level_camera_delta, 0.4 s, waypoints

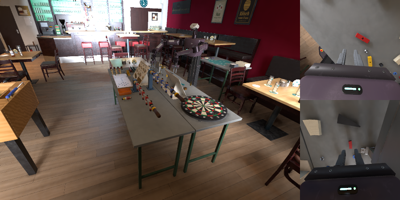R 82 760 2538, 0 100 0, 88 0 48, 27. L 418 730 2202, 0 100 0, -97 0 24, 24. Base. Camera 852, 1 50 87, 100 -2 0

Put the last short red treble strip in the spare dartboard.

R501566502 B500500500
